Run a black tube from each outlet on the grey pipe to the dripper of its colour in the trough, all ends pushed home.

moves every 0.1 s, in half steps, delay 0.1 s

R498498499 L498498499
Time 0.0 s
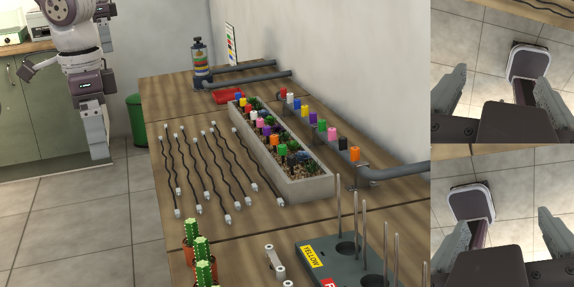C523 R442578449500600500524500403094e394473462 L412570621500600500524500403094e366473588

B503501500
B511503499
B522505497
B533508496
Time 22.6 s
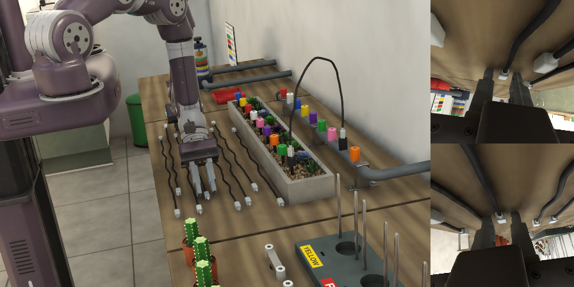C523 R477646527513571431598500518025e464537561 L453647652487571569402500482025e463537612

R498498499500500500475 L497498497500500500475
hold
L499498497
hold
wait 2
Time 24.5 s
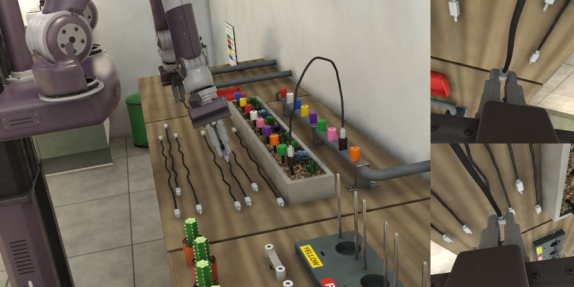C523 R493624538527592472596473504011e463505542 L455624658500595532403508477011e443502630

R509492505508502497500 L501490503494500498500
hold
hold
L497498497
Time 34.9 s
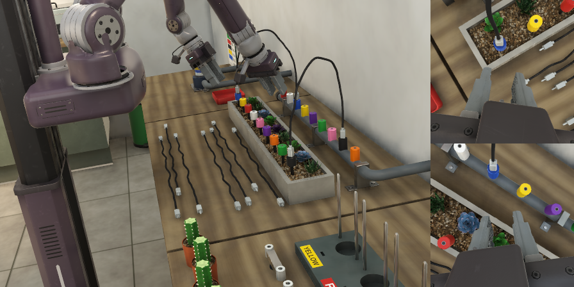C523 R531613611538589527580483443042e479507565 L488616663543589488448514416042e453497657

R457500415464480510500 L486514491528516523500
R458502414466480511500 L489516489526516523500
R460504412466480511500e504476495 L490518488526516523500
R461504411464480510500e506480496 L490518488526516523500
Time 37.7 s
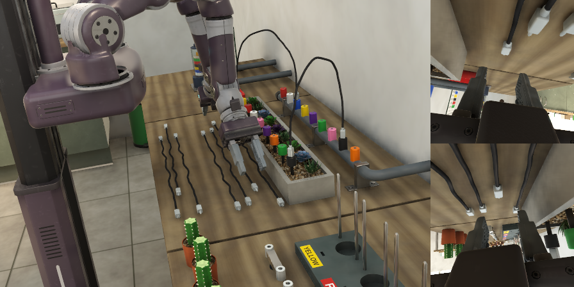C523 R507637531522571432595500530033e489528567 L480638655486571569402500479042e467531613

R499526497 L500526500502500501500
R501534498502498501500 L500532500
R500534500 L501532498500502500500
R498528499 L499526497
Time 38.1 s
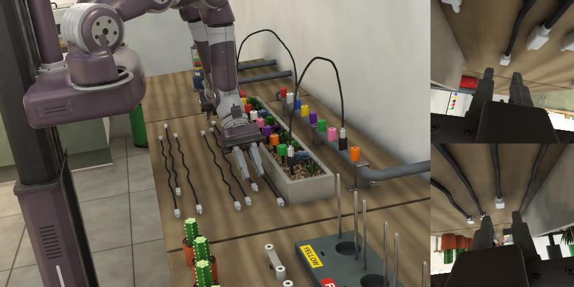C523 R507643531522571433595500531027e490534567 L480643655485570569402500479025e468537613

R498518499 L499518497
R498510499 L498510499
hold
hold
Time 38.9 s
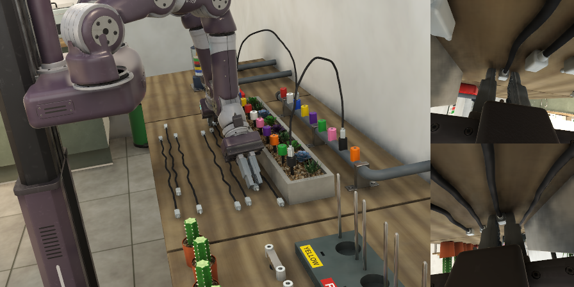C523 R508646531522571433595500531011e490537567 L480647655486571569402500480011e469540613

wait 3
R497498497 L498496499
R497488497504500500500 L497488501497500497500
R498474499509500499500 L497476503494500493500
R501456503518502498500 L494462504486498491500
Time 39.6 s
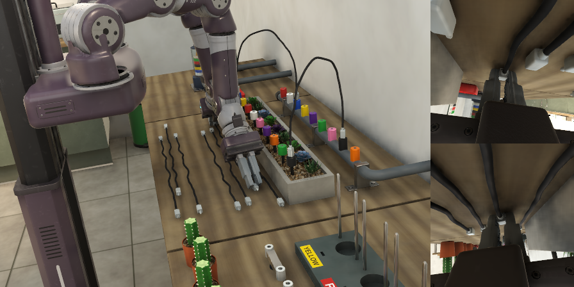C523 R507645531522572435595499531011e490533566 L480646655487572568402501480011e467536614

R503444503525502497500 L495452507480498486500
R504442506532502495500 L495448509475496480500
R507444509534504494500 L494452511474496479500
R510448512535506492500 L494456511472496479500
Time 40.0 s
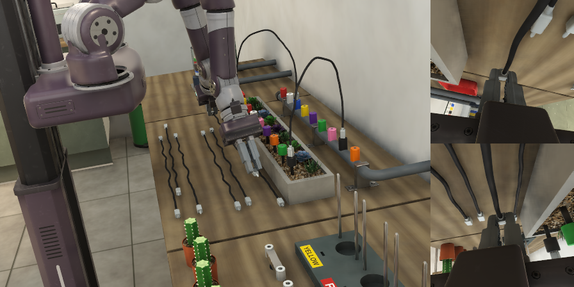C523 R508634533524583450595490529011e490515558 L479636657495583556403509478011e459521620

R515452516535508492500 L496460511472494477500
R516458519534508494500 L494464511474492477500
R516462519530506494500 L496468509477492481500
R513472516524506494500 L497476507484494485500e485468524
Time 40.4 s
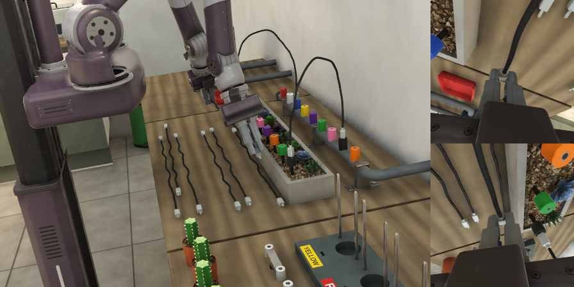C523 R512624537527592471595478521011e487502548 L479628659507592538406520471011e449510626

R509482510515504495500 L498484506491496490500e496478518
R505492504507502498500 L499492502495498496500
R502498501
hold
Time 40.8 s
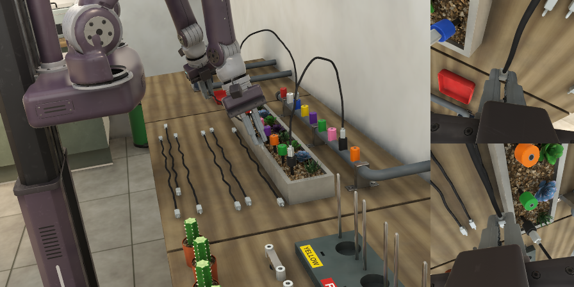C523 R514621539528593479595475516011e486499545 L479625660512594532408523467011e449507629

hold
hold
R501492503505502498500 L497494501497498497500
R507486509510504497500 L497490501492496493500
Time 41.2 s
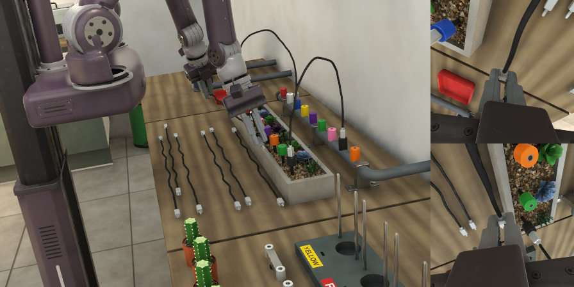C523 R514621539529594480595474515011e485499545 L479625660512594531409523466011e448506629

R514480518519506494500 L499482504488494487500
R521472529526510493500 L500476506482492480500
R525468535531514492500 L500472506478490479500
R529466541533516491500 L502472505476488478500
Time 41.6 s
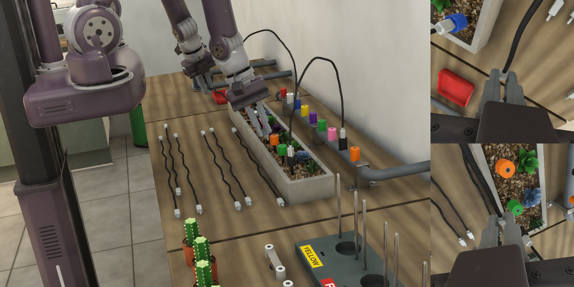C523 R519615546533594496594467501011e481495540 L479620662524595519415530456011e442503632

R534468547533516491500 L505474504476486478500
R534472551531518492500 L508474501476484478500
R534474558531518492500 L511474493478482479500
R533476566531520492500 L515476489478482479500
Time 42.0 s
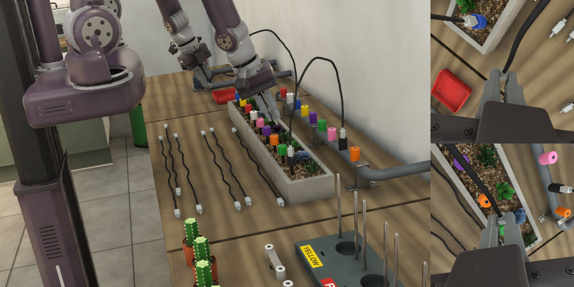C523 R526610556539592510592463483011e474496536 L481615662535593508425533443011e439499636

R533478572531520492500 L517476483477482481500
R533482577531522492500 L520478480477482481500
R532486578531522492500 L522480476477480481500
R532488580528524494500 L524482475479478481500
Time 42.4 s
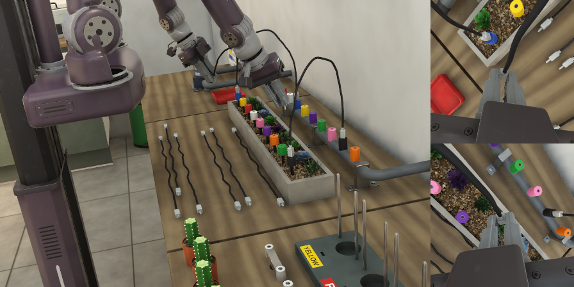C523 R534606574547585524584465459011e470502538 L486611657549587498441532426011e437498636

R532490580527524495500 L525486473478478483500
R534496581527526495500 L528488472478478485500e509502504
R532502580527526495500 L530490473478478485500
R530506580527526497500 L530496471478478485500
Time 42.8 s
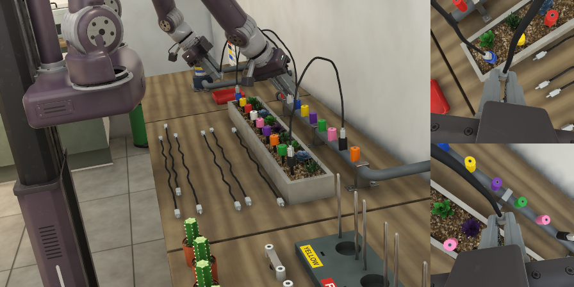C523 R541606591554579530574474438011e470510544 L492609652559581494458524413011e438498636

R529510575526528499500 L530500471480476486500
R527516574526528499500e514548542 L531504469479476488500e507512494
R525524569525528501500e508528524 L533510470478476490500e526520499
R523530564523528500500 L532520472478474490500
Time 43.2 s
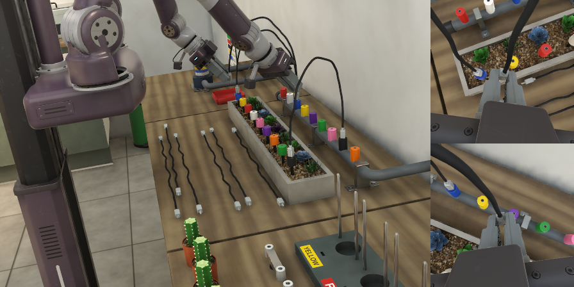C523 R546609604559574533561486422011e474519553 L498610647565575493474514405011e442502635

R520534555521528501500 L528526476479476492500
R515536544518526503500e505532521 L525528479483478494500e531532503
R510528530516520502500e507522520 L516524485487484495500e530526505
R504522517510514502500 L509516488493488497500e522520504
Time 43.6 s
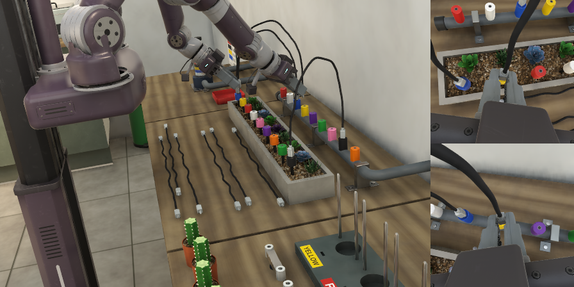C523 R550616615563571532546499411011e477528561 L504616643570571494490502401011e448508635

R500512506 L503506493496494499500
L500500496
hold
R499498497
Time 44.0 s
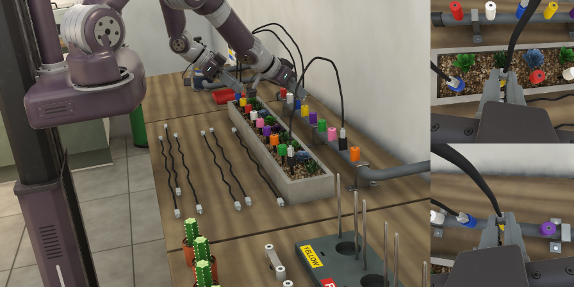C523 R550618616564570531543500410011e477530562 L505617642570571495492500400011e449509635

hold
hold
hold
R499504497 L499502497
R499508497 L501508498
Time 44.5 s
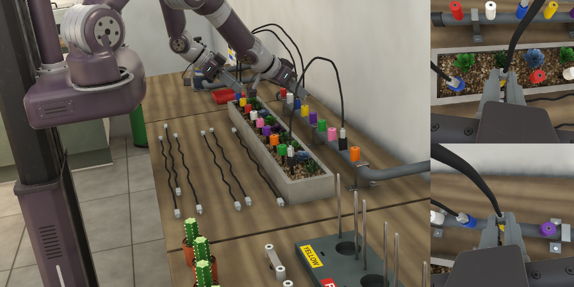C523 R550618616564570531543500410011e477530562 L505617642570571495492500400011e449509635

R499514497 L501514498498500499500
R499518497 L498516499
R498518499 L498516499
R497514497 L499514497
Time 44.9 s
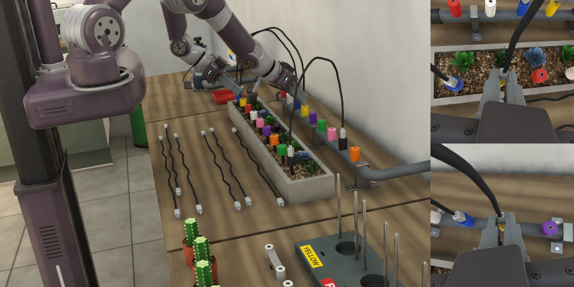C523 R550622616564571531543500410011e477534563 L505621642570571494492499400011e451513637

R499508497501500498500 L499508497
R497508497 L499506497
hold
hold
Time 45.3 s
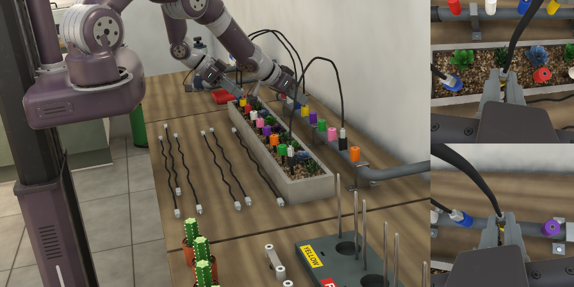C523 R550623616565569531543500410011e477536562 L505622642571570494492499400011e451514637

hold
hold
R499508497 L499506497
R499512497 L501508498501500503500
R499518497499500504500 L501514498500500504500
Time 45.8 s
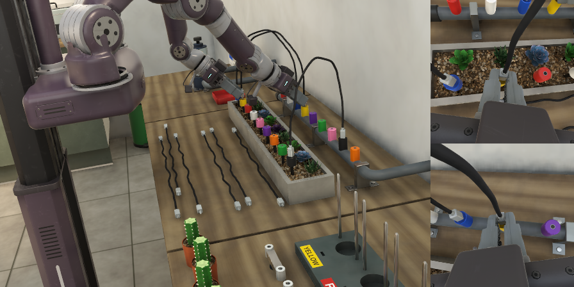C523 R550623616565569531543500410011e477536562 L505622642571570495492500400011e451515637

R501524498 L501518498
R501528498498500506500 L503524499500500506500
R503534499 L503528497
R503536499 L505528498499500508500
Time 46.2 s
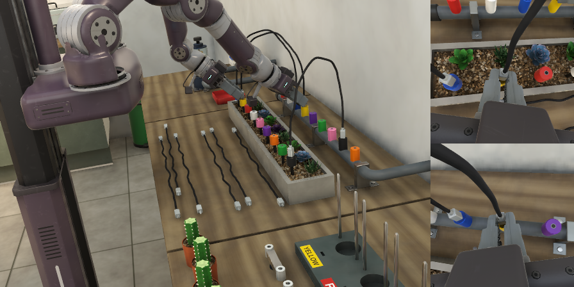C523 R550624616565569531543500410011e478538563 L505624642571570495493500400011e452516637

R503536499 L505524498
L505524498499502508500
hold
hold
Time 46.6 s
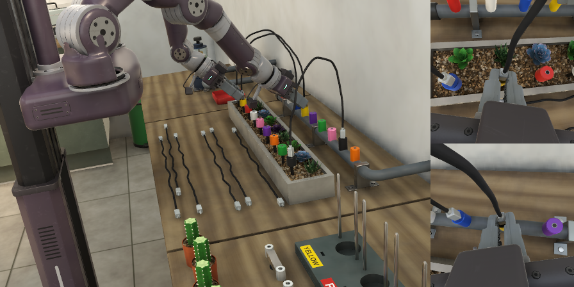C523 R550625616566569531543500410011e478539563 L505624642571570494492500400011e452516638

R501516498 L501512498500500504500
R499502497499498504500 L499502497499500502500
R499500497 L499498497
R499500497499500502519 L499498497499500502519
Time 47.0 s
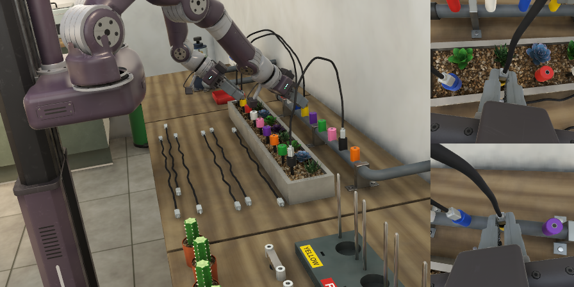C523 R550625616564570531543500410011e477537562 L505624642571571494492500400011e451515637

hold
hold
hold
hold
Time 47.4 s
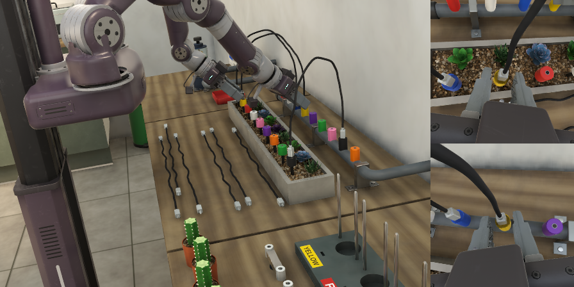C523 R551625616564570531543500410030e477537562 L505624642570571494492499400030e452515637

L496498499
R494496498 L496498499
R491490495 L492492499
R485482490 L484482498
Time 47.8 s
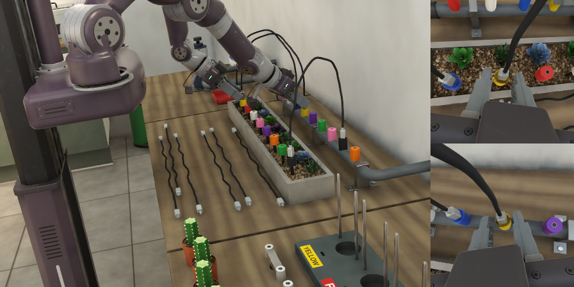C523 R549624615564570531543500410030e477536562 L504623643570571494492499400030e451515637

R471470485498498499500 L470470499502502501500
R463462480496496500500 L460462500503504503500
R460462474490494505500 L458464499505508510500
R463470469483490511500 L463474497506514517500
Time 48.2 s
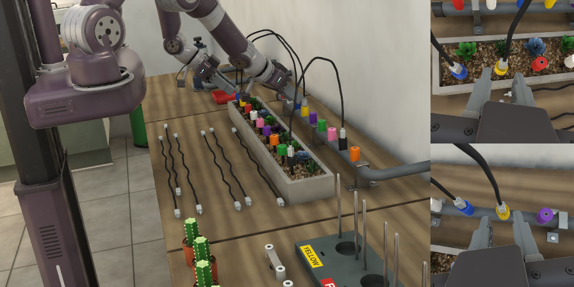C523 R543618612562572530546498411030e473527560 L497617643568573493489501401030e446507637

R467480464476486512500 L471488493508520524500
R469488456474482514500 L475496493509522527500
R468490449473480515500 L478500492511522528500
R466492442471482515500 L476504489513522528500
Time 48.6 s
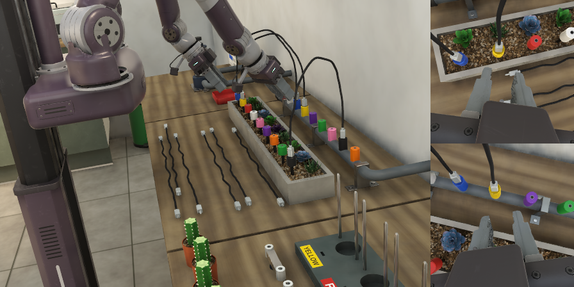C523 R536614604552582523557487419030e475513560 L492615642552585490474504404030e446499636

R465496435471482515500 L477506487514522526500
R465500429471482515512 L479508488514524526512
R462502424471482515500 L482510487514524526500
R463504422470482517500 L483512487516522525500
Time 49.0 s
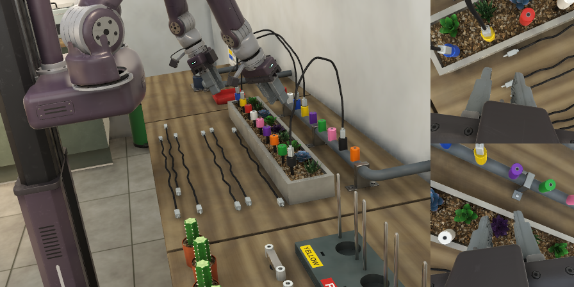C523 R529614590541590512569478431042e479503560 L487617640533594491457507410042e452496634

R463506418470480517500 L483512487517522523500
R462508413471480515500 L482512487517522523500
R462508409471482515500 L484512485519524524500
R462510409471482515500 L484512485519524524500
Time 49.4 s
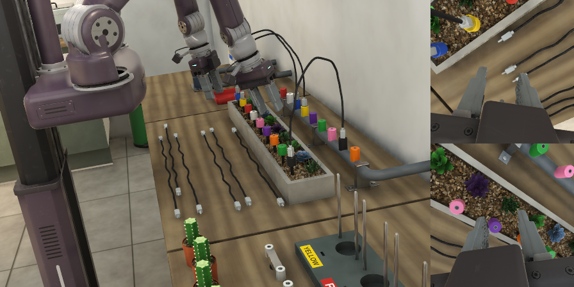C523 R521616571529596495581473448042e482497557 L484621637513599501439509421042e459496630

R464512407471482515500 L484514485519522522500
R464512407471482515500 L484514485519522522500
R462512407471482515500 L485512488520522520500
R464514407471480515500 L485512488520522520500
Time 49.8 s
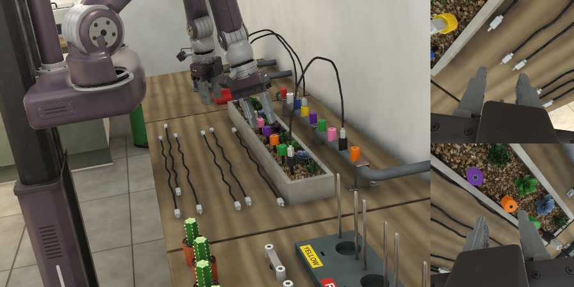C523 R515618555522596481589472463042e485497554 L481623635500599513427509432042e468498624

R464516407471480515500 L485512488522522521500
R466518410471482515500 L485512488523522519500
R467518413471482515500 L487512489523522519500
R470518416471480515500 L488512491523524517500
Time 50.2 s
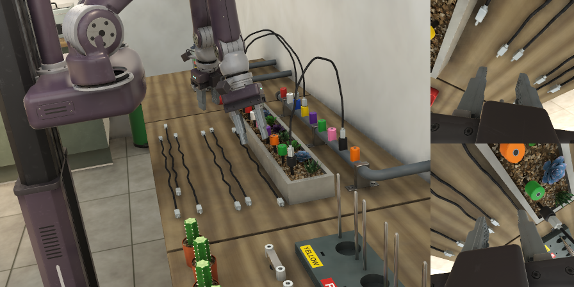C523 R508622534515592463596478484042e489501551 L478627632488594532415507448042e475503615

R474518422472480513500 L488512491522522517500e528532453
R475520431474484512500 L488510493520520514500e523530457
R480514450479488509500 L493508495515514510500e515524467
R487510467487492506500 L495504496511510506500e508518478
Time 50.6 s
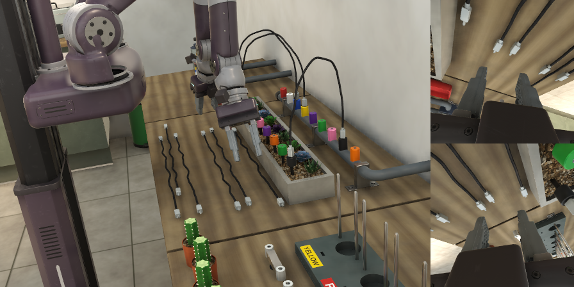C523 R504626522513586451599483497042e493507550 L477629631485588545409505460042e479509606

R493502485495496502500
hold
L497500501
hold
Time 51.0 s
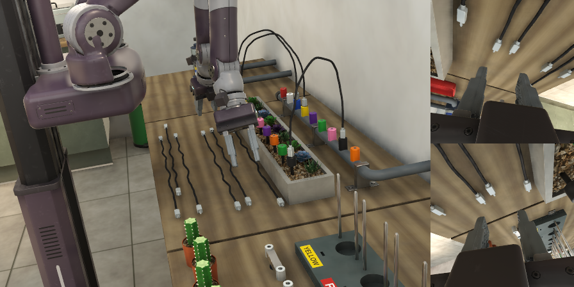C523 R503626520513585449599484499042e494508549 L477629631485587547408504462042e480510604

hold
hold
B496502500
B485507500
B471513500
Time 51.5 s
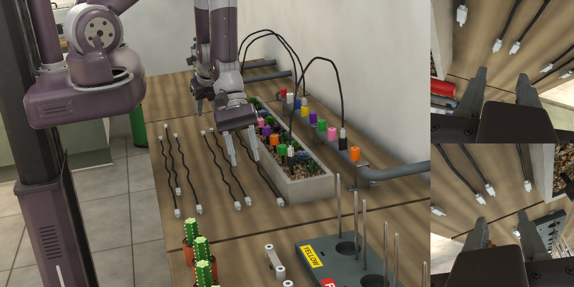C523 R502627521512585449599485499042e491508550 L475629632484587547408504462042e477510605

R489494502498500499500 B459517500
B454519500
B458518500
R503502499 B469514500
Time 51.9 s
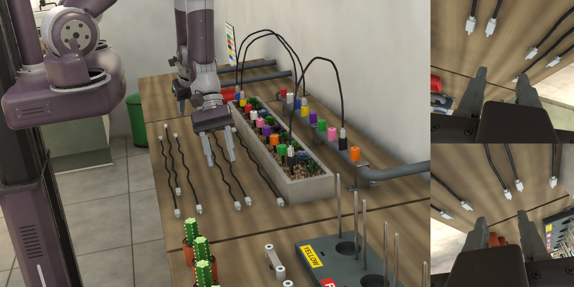C523 R481625525513585448599484499042e472508554 L454628636485587547408505462042e458509609

B485507501
hold
hold
hold
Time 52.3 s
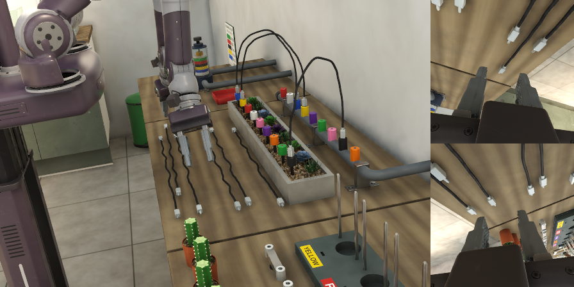C523 R479627526512585448599485499042e469509555 L452629637485587547408504462042e455510610

hold
L489496500
hold
hold
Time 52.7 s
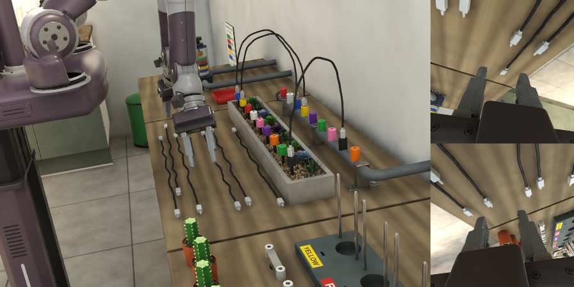C523 R478626526513585448599485499042e468509555 L451629637485587547408505461042e454510610

hold
hold
hold
R493502491495496502500 L494500498504504501500
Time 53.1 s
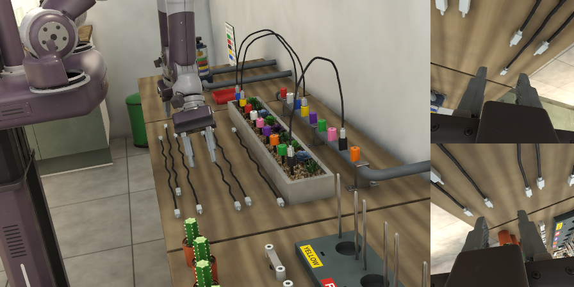C523 R478626526512585448599485499042e468509555 L451629637485587547408504461042e454510610

R489506479490494505500 L494504498509508505500
R486512463484488509500 L495510496516514508500
R484520451477484510500 L493514495524518511500
R483528449474482512500 L493520495525520512500
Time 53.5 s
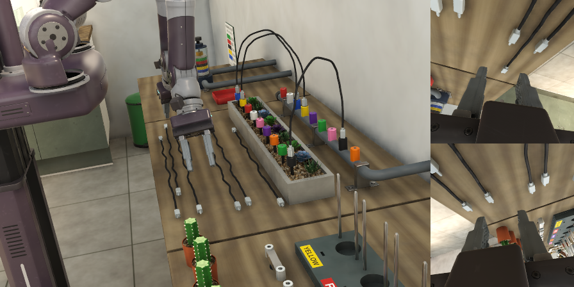C523 R476628521512580442599490506042e471515556 L450631637485582555405503469042e456516603

R483530455476482512500 L493526495524520511500
R487528467482488508500 L493526497517514506500
R491524479490494505500 L494520498509508504500
R493514489496496500500 L496512500504504501500
